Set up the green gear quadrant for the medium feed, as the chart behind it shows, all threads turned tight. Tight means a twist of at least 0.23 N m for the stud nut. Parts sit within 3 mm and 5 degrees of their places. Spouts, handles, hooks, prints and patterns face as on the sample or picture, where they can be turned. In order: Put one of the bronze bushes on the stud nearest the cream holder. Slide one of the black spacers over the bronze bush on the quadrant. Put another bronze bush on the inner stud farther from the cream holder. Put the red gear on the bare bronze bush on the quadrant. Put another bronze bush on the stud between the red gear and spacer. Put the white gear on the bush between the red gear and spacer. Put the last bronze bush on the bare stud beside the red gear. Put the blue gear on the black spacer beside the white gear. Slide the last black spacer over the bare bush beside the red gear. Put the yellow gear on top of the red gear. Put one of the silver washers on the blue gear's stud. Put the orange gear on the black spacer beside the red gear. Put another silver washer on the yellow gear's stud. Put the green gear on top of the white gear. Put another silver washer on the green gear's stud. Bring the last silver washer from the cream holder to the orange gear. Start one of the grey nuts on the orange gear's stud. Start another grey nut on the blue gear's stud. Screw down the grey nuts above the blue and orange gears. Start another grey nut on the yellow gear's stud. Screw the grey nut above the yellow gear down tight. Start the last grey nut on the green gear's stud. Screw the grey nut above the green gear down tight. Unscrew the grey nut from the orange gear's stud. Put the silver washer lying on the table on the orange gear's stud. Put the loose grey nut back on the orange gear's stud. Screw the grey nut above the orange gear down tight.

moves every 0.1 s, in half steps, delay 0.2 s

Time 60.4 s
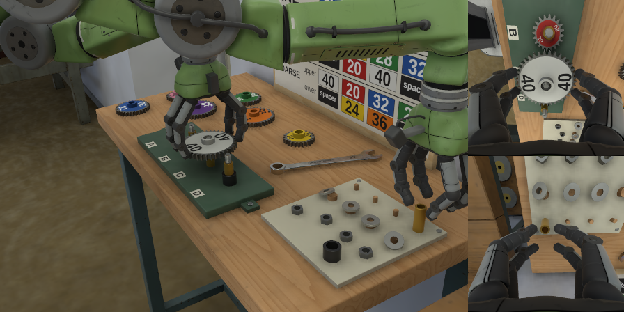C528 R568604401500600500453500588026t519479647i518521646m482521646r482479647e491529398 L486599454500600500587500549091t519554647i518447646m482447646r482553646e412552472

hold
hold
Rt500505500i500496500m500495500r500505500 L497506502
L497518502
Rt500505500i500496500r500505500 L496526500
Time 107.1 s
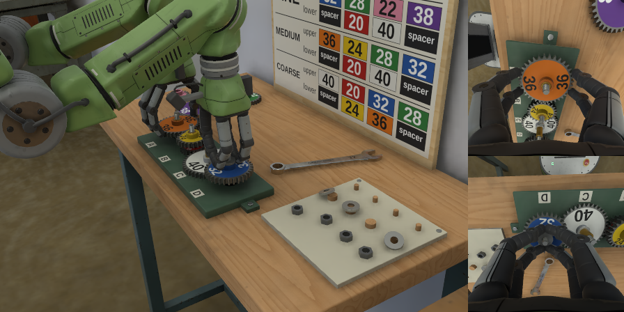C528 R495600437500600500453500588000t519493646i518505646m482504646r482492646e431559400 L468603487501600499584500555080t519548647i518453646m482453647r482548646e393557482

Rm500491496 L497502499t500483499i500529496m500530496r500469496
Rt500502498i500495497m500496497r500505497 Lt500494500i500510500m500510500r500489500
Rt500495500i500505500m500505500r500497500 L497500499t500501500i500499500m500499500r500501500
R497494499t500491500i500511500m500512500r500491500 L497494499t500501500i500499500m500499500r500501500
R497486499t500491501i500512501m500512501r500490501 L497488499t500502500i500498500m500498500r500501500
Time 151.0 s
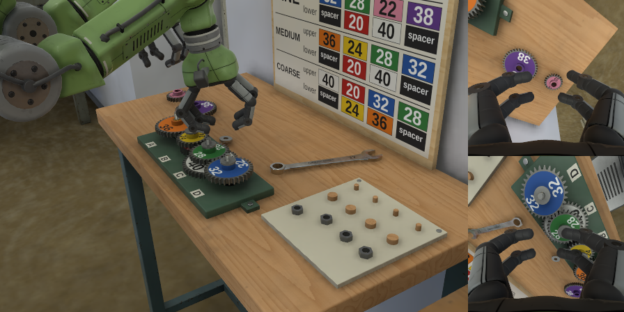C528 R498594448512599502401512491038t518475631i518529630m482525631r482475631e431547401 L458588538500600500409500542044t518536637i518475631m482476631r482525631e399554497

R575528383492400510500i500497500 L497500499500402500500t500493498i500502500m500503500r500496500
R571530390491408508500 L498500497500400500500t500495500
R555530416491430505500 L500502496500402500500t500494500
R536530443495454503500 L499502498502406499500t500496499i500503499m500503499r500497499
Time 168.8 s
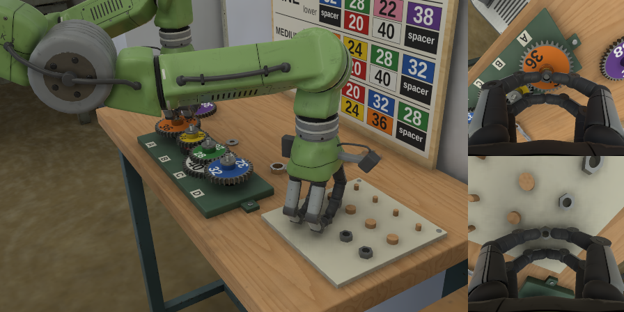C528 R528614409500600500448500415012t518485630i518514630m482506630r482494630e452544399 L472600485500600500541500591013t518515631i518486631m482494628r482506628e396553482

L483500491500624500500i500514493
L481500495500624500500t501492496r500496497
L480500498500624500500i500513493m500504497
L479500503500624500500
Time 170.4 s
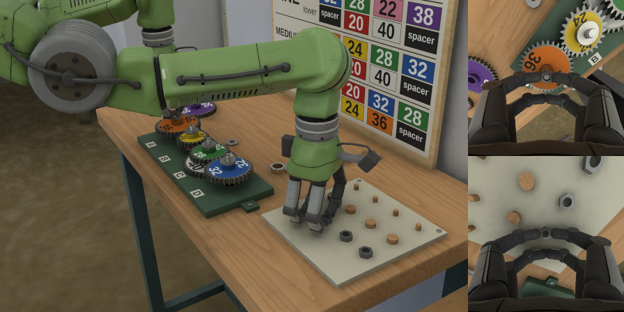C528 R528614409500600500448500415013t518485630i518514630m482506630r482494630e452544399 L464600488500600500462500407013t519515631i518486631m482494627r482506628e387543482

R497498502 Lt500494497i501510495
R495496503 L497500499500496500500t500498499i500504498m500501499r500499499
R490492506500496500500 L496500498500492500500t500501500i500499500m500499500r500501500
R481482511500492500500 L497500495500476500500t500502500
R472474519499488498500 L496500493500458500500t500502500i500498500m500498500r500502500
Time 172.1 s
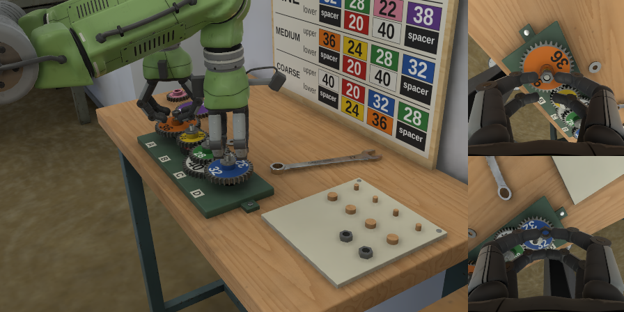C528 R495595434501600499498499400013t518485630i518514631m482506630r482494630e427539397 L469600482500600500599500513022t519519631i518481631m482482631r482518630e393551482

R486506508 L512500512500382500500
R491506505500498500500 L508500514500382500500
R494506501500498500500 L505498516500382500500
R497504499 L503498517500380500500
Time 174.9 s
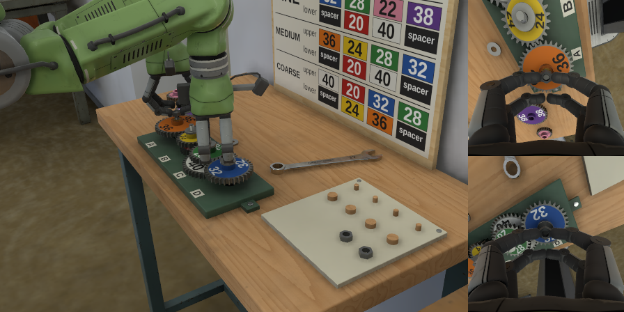C528 R491600437500600500504500400012t518485631i518514631m482506630r482494630e425541396 L469601491500600500400500507012t519514630i518486630m482494626r482507626e395559483

R498502501500510500500 L514498489500626500500t499486492m500513492r500486492e511482498
R498500504500526500500 L511498487500626500500t499487492i500521487m500512493r500487493
R498500508500548500500 L510498485500624500500t500488493i500519489m500510494r500489494
R500500512500582500500 L504498484500624500500t500490494i500517490m500508495r500491495
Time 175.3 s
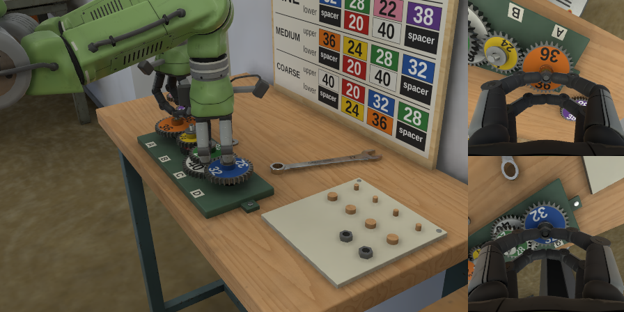C528 R491600437500600500496500400012t518485631i518514630m482506630r482494630e425541396 L472600489500600500442500582012t518513630i518486630m482495627r482506627e397555483

R505500516500610500500 L500498481500626500500t500491495i500516492m500507497r500493496
R509500515500624500500 L496498481500626500500t500492495i500514492m500506497r500494497
R511500514500626500500 L491498482500624500500t500493496i500513493m500504498r500495498
R515500510500626500500 L488500484500624500500i500512493r500496498
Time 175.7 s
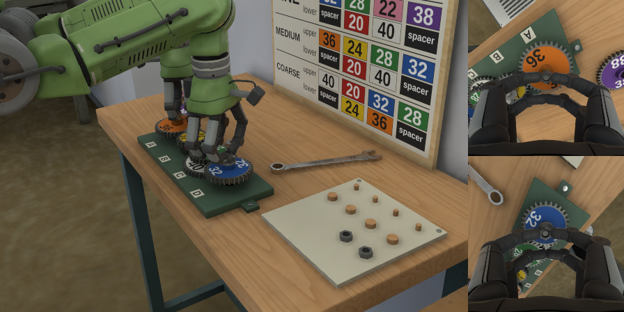C528 R492600440500600500433500426012t518485631i518514630m482506630r482494630e428544398 L473600485499600500526500596012t518513631i518486631m482495627r482506627e397553482

R517500506500626500500 L485500486500626500500t501494496i500512494m500503498r500497498
R517500501500628500500 L482500490500626500500i500511494
R518500499500628500500 L480498493500624500500
R517500494500626500500 L480498498498624501500t500494497
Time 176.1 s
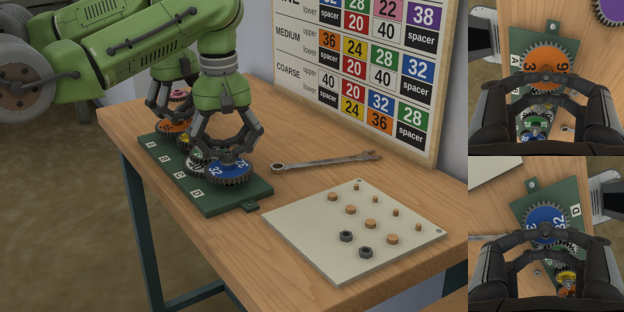C528 R495600441500600500400500506012t518485631i518514630m482506630r482494630e431547400 L470600482500600501591500540012t519514631i518486631m482494627r482506628e394551482

R514500489500626500500 L479500503498624501500t499493496r500496498
R512500486500626500500 L481500507500626500500
R510500482500626500500 L480500510500626500500
R505498481500626500500 L484498512500626500500i499512494m500504498
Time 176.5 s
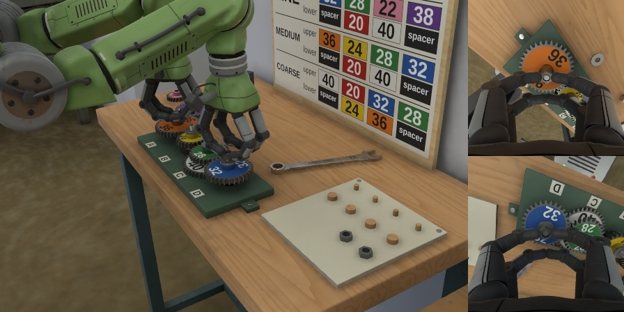C528 R499600440500600500443500582012t518485631i518514631m482506630r482494630e433551401 L466601483500600500590500455012t518514630i518486631m482494627r482507628e390549482

R502498480500626500500 L486498515500624500500
R497500479500628500500 L491498517500624500500t501492496i499512494r500495497
R493500481500626500500 L494500517500622500500i499512494
R488498484500626500500 L498500515500604500500
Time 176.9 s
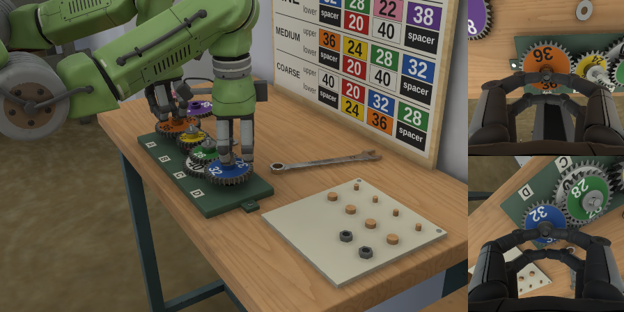C528 R500600436500600500528500596013t518485631i518514631m482506630r482494630e433554400 L464600486500600500522500403012t518514631i518487631m482494627r482507628e387546482

R485498486500626500500 L500500512500580500500e501482502
R481500488500628500500 L500498507500546500500
R480500491498622501500
R484498496500600500500
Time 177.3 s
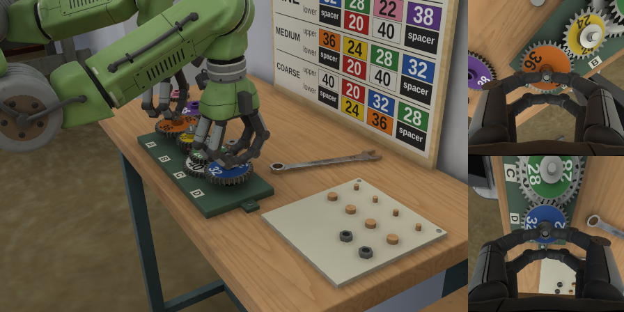C528 R497600433500600500593499538013t518485631i518514631m482506630r482494630e430557399 L464601488500600500465500406012t519514631i518486631m482494627r482506628e387543482

R487498498500574500500
R490500499500540500500 Lt500493497i499511494r500496498
R495500499500514500500
R497498499
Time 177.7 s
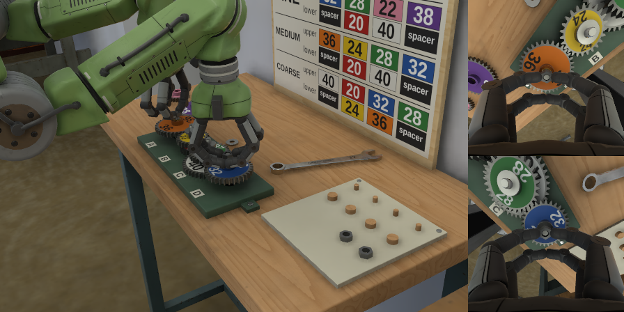C528 R495600432500600500599500484013t518485631i518514631m482506630r482494630e429559398 L464601488500600500464500407012t519514631i518486631m482494627r482506628e387543482

hold
Ri500496498m500497498r500503498 Lt500495497i499508495m500502498r500497498
R497498499500498500500t500501499i500498499m500499499r500501499 L497500499500496500500t500498499i500503498m500501499r500499499
R497498499500496500500t500499500i500501500m500501500r500499500 L496500498500490500500t500501500i500499500m500499500r500501500
R499500498500494500500t500498500i500501500m500501500r500499500 L497498495500476500500t500501500m500499500
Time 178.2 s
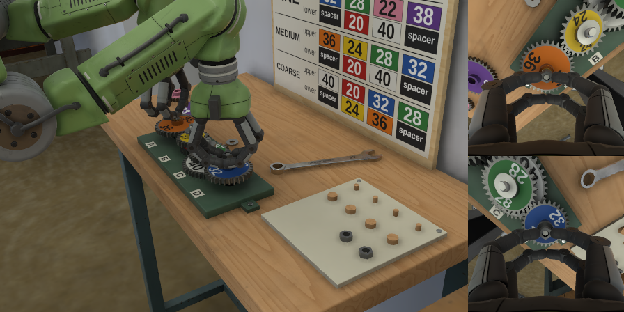C528 R495600433500600500599500483013t518485631i518514631m482506630r482494630e429559398 L464601488500600500465500406012t519515631i518486631m482494627r482507628e387543482

R499500498500494500500t500498500i500502500m500502500r500498500 L498500492500458500500t500502500i500498500m500498500r500502500
R500498500500492500500t500497500i500502500m500503500r500497500 L497500488500424500500t500503500i500498500m500498500r500503500
R500498500500488500500t500495500i500506500m500507500r500493500 L499500482500394500500t500505500i500495500m500493501r500507501
R503500501500474500500t500498500i500504500m500510501r500490501 L503498482501376497500m500491502r500508502
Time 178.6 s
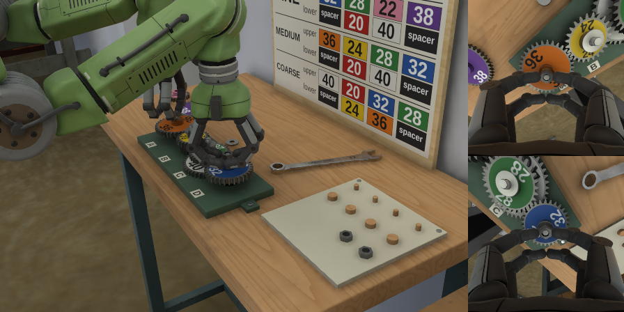C528 R495600432500600500599500488018t518483631i518516631m482508630r482492630e429559398 L464601487499600500495500400017t519517631i518484631m482492627r482509628e387544482

R504500500500456500500i500502500 L508498481502372499500t499501499m500492502r500507502
R510498501500426500500t500502500i500499500 L510498485500374500500t499498500i500500499m500494502r500505502
R514498503502398499500 L513498487499374498500
R514500508500384500500 L516500492499372498500t500499500
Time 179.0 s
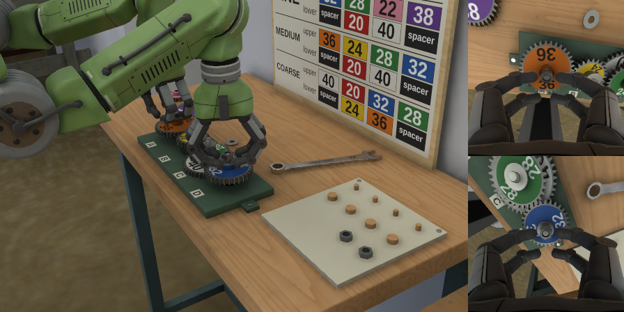C528 R496600433500600500598500519023t518481631i518520631m482517631r482482631e430558399 L465600483500600501574501433024t518520631i518480631m482484629r482516630e389547482

R513500511500382500500 L517500494500372500500i500501500
R508498514500380500500 L516498500500374500500r500501500
R507498515502380499500 L516498504500374500500
R503498517502380499500 L514498508499374498500
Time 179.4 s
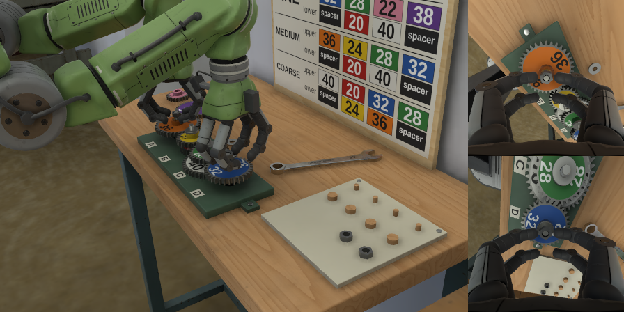C528 R499600435500600500552500585021t518482631i518519631m482518631r482482631e433555400 L469601482500600500599500516022t518519631i518481630m482482630r482518630e393550481

R500498519500382500500 L513498513500372500500
R494498517499382498500 L509500515500372500500
R491498517500382500500 L508498516500374500500
R488498514500380500500 L501498518500374500500
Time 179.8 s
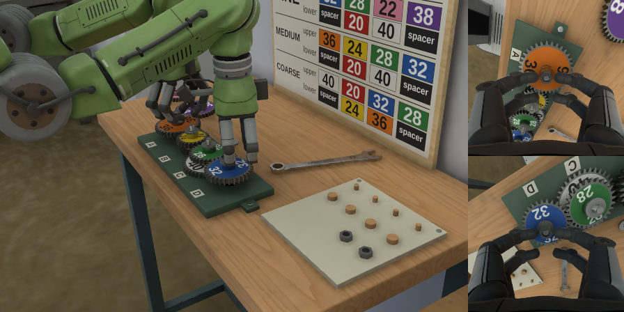C528 R500600438500600500471500596021t518482631i518519631m482518631r482482631e434553401 L472601484500600500549500587021t518519631i518481630m482482630r482519630e397553482

R484498512500380500500 L498498520500374500500
R482500509502380499500 L492500519502374499500
R481500507500382500500 L490498515502374499500
R480498502500382500500 L487500513500374500500
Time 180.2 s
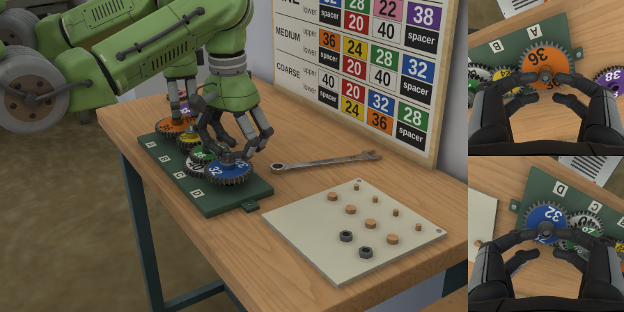C528 R497600441500600500409500541021t518482631i518519631m482518631r482482631e432551401 L472600488500600500463500593021t518519631i518481630m482482630r482519630e397555483

R480498498500380500500 L484500512500374500500
R481500495500380500500 L480500510500374500500
R483500491500384500500 L479498503500376500500
R485498490500396500500 L481498500500390500500
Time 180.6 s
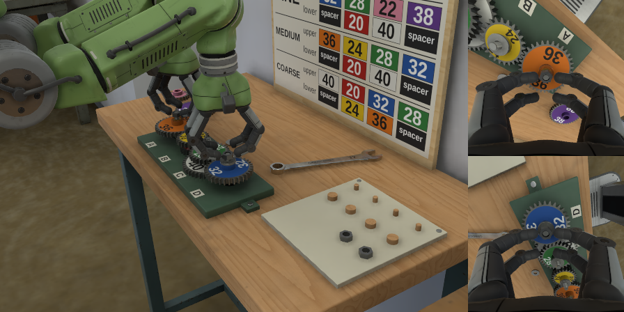C528 R494600441500600500409500460021t518482631i518519631m482518631r482482631e430548399 L469601491500600500404500529021t518519631i518481630m482482630r482519630e395557483

R488498488500412500500 L485500498500410500500
R493498492500446500500 L490500499500446500500
L497500499500478500500
Re496478498
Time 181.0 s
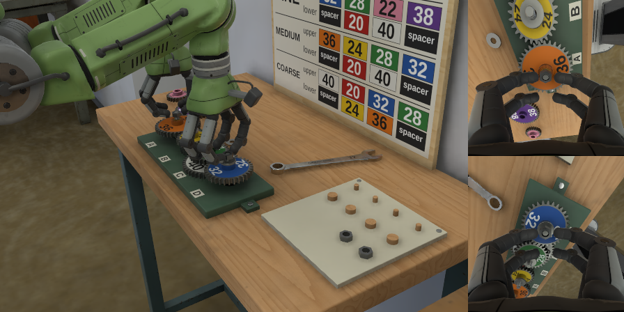C528 R491600439500600500448500415021t518482631i518519631m482518631r482482631e427546398 L466601491500600500406500467021t518519631i518481630m482482630r482519630e393559483

R498500501
Re496484498 L497498499
hold
hold
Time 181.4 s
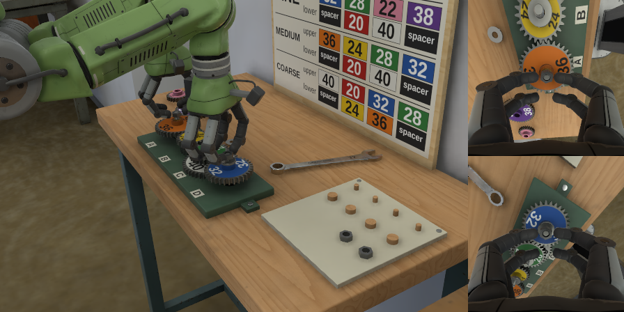C528 R492600439500600500449500414021t518482631i518519631m482518631r482482631e427544398 L467601491500600500406500465021t518519631i518481630m482482630r482519630e393559483

R497498499500502500500t500504500i500497500m500497500r500503500 L497498499500504500500t500497500i500503500m500502500r500497500
R500498500500508500500t500506500i500495500m500495500r500505500 L500498500500508500500t500495500i500505500m500504500r500495500
R501498502500516500500i500494500m500495500r500505500 L501500502500516500500t500495500
R502500503500528500500t500499500i500494500m500495500r500505500 L503500501500528500500t500496500i500505500m500504500r500495500
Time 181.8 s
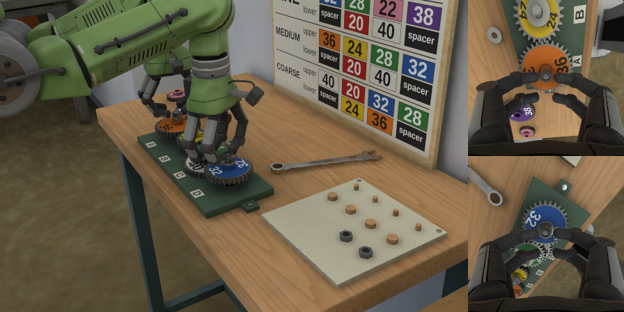C528 R491600439500600500447500415016t518484631i518517631m482516631r482484631e427544398 L467600491500600500405500468017t518516631i518483631m482483630r482517631e393559483

R503500505502550499500t500502497i500495497m500496497r500504497 L505500501502550499500t500502500i500499500m500504501r500495500
R506500506502572499500t500509494i500486491m500487492r500513492 L509500499502572499500m500504500
R510498508500592500500t500516490i500478484m500480486r500520486 L512500497500596500500t500495496i500510494m500508495r500492495
R514498508500606500500t500516490i500477484m500482487r500518487 L516498495500614500500t500487492i500520488m500516489r500484489
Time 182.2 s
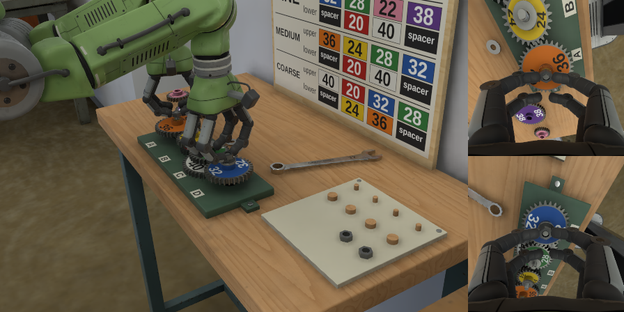C528 R492600440500600501422500437013t518485630i518514631m482510628r482490628e428545398 L468601491500600501400500500017t518516631i518484631m482488631r482511631e394558483

R515498505500614500500t500516490m500485491r500515491 L515498491500622500500t500483489i500526482m500520484r500480484
R514496501500614500500t500515491i500477486m500486492r500514492 L512498488500622500500t500485491i500524485m500514490r500485490
R515498498500614500500t501514492i500479487m500487493r500513493 L510498485500622500500t500484491m500514492
R515498493500614500500t501512492i500480488m500489493r500511493 L506498483500622500500t500485492i500523486m500513493r500487492
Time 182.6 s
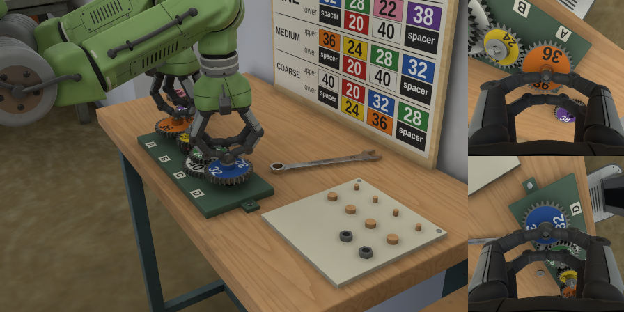C528 R496600441500600500400500509011t518487630i518514631m482506627r482494627e431548400 L472601489500600500432500574013t518514630i518485630m482494626r482505626e397556483

R513498490500614500500t501511494i500482490m500491495r500509495 L501498483500624500500t500486492i500521487m500512494r500488493
R512498488497614499500t500509494i500484491m500493495r500508495 L498498480498624501500t500488493i500520489m500510495r500490494
R508498486498614501500t500508495i500485492m500494496r500506496 L494500483500622500500t500490493i500518490m500508496r500492495
R507498484500614500500i500486493m500495497r500505497 L490500483500622500500t500491494i500516491m500506497r500494496
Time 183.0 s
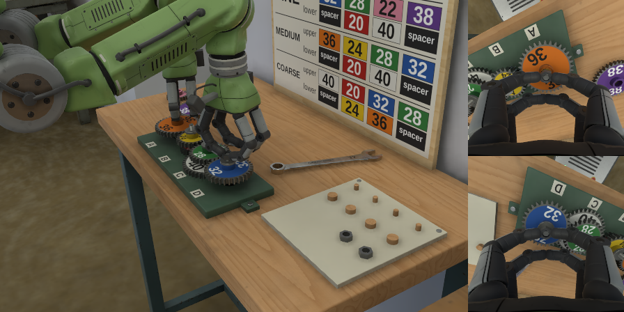C528 R499600440500600500438500579011t519487631i518514631m482506627r482494627e433551401 L473601486500600500513500599013t518514631i518485631m482494627r482505627e397554482

R501498483500614500500t500507496i500487493m500496498 L486498485500622500500t501492495i500514492m500504498r500495497
R499498482499614498500r500504498 L484498489500622500500i500513493m500503498r500496498
R494498483500614500500i500488493 L481500492500622500500t501493496m500503499
R492498484500614500500t499506496m500497498r500503498 L479500496500622500500t500493496i500512494r500496498
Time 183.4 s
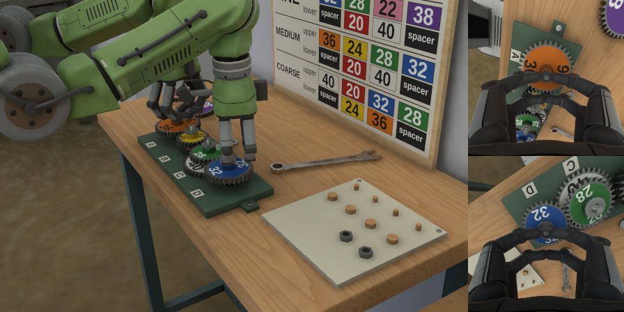C528 R500600436500600500514500599011t519487631i518514631m482506627r482494628e433554400 L471601483500600500584500555013t519514631i518486631m482494627r482506628e395552482

R489498486498614501500 L478498499500622500500
R487498487498614501500t500506497i500488494 L479498503500624500500
R485498490500614500500 L481498507500624500500
R483498491500612500500 L483498510500622500500
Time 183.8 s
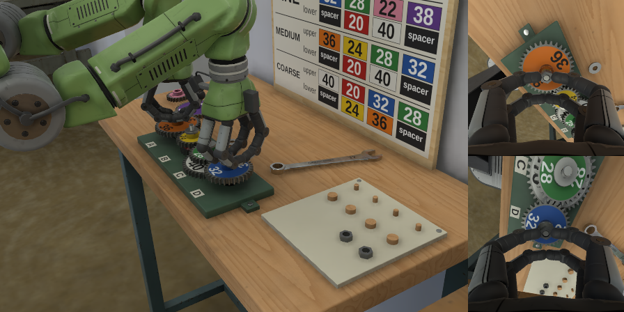C528 R498600433500600500581500558012t518486631i518514631m482506627r482494627e431557399 L467601482500600500596500471013t519514631i518486631m482494627r482506628e391550482

R484498496500598500500t500507496 L485498514500622500500
R487498498500576500500 L489500516500622500500
R492498498500544500500 L491500517500624500500
L494498517500620500500
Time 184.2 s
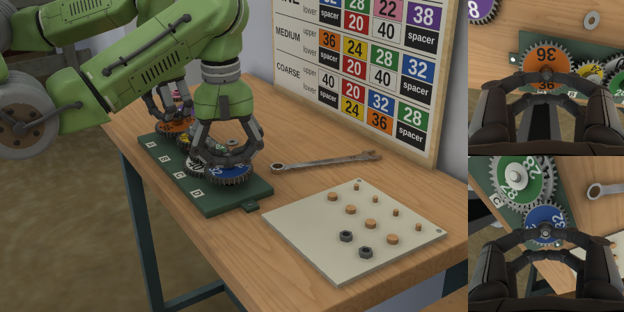C528 R495600433500600500600500494012t519486631i518514631m482506627r482494627e429559398 L464601485500600500540500408013t519514631i518486631m482494627r482506628e388547482

L498498515500602500500
R497498499500500500500 L500498512502578499500
L500498507502544499500
L499498503500518500500
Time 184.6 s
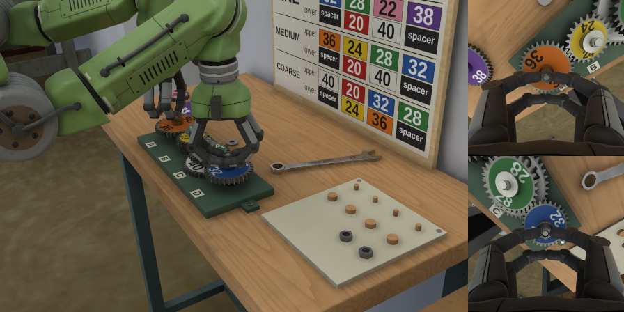C528 R495600433500600500599500486012t519486631i518514631m482506627r482494627e429559398 L464601488500600500469500405013t519515631i518486631m482494627r482506628e387545482

hold
hold
R499498498502496499500t500505497i501492496m500498499r500502499 L497498499500496500500t500495497i500509495m500502499r500497498
R499498498502490499500t500502499i500497499m500499500r500501500 L496498498500490500500t500498499i500503499m500501500r500499500
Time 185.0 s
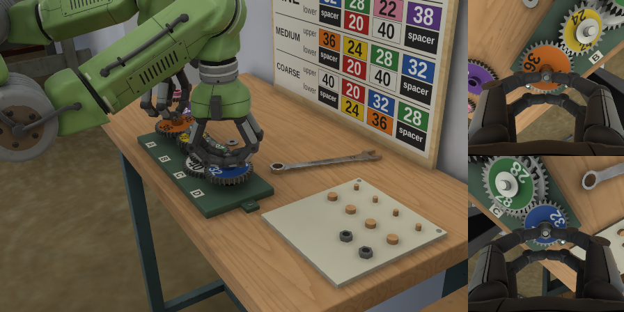C528 R495600433500600500599500486012t519486631i518514631m482506627r482494627e429559398 L464601488500600500462500408013t519515631i518486631m482494627r482506628e388544482

R502498499500476500500t500499500i500501500m500501500r500499500 L497498495502474499500t500501500i500499500m500499500r500501500
R504498500500456500500t500499500i500501500 L496500493502456499500t500501500m500499500
R510498501500424500500t500498500i500502500m500502500r500498500 L497500488500426500500t500502500i500498500m500498500r500502500
R514500503500396500500t500498500i500502500m500503500r500497500 L500498484500398500500t500503500i500497500m500498500r500503500
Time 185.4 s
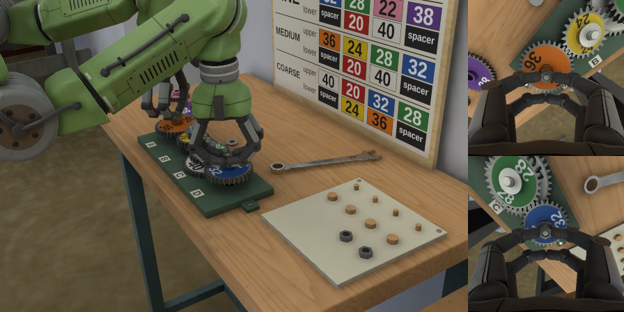C528 R495600432500600500600500503015t519484632i518515632m482507628r482493628e430559398 L464601488500600501478501402015t519516631i518485632m482492628r482507628e387545482

R514500508500384500500t500495500i500505499m500508501r500492501 L503498482500384500500t500505500i500494499m500493500r500507500
R513500511500380500500m500508502r500492502 L504500484499382498500i500496499m500492501r500509501
R510498513500378500500t500498499i500502499m500507502r500493502 L508500486499380498500t500501500i500498499m500492502r500508502
R507498515500378500500t500501499i500499499m500505502r500495502 L511498487500380500500t500498500i500501500
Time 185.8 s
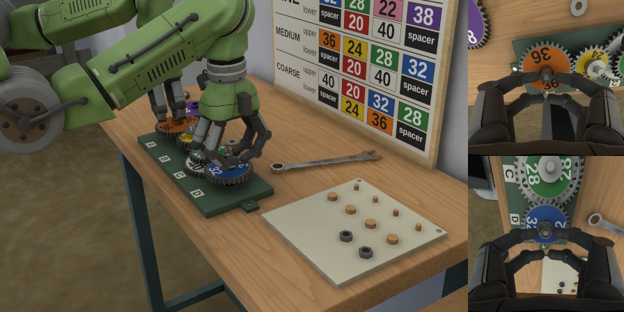C528 R499600434500600500570500572023t519480632i518519631m482513629r482487629e432557400 L465601484500600500552500414024t519520631i518480631m482487628r482513628e388548482

R501498518500380500500 L513498490500380500500m500497502
R500498519502380499500 L515500493500382500500r500502501
R495498519502380499500 L517500497499382498500
R493498516500378500500 L516498500500380500500
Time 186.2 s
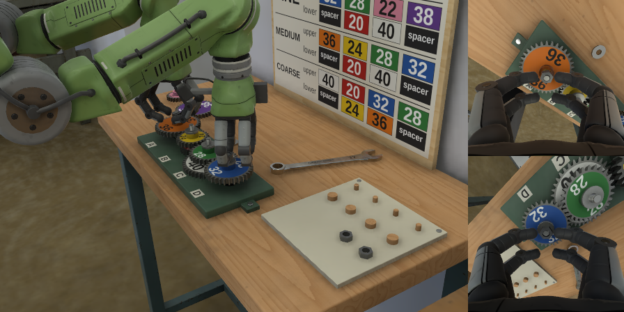C528 R500600437500600500492500600022t519481631i518519630m482518630r482482630e434554401 L467601482500600500598500482022t519519631i518481631m482482630r482517630e391551482

R488498514500378500500 L515498505500380500500
R484498512500380500500 L512498509500382500500
R482500509500380500500 L510500513500382500500
R481498507500380500500 L508498514500380500500
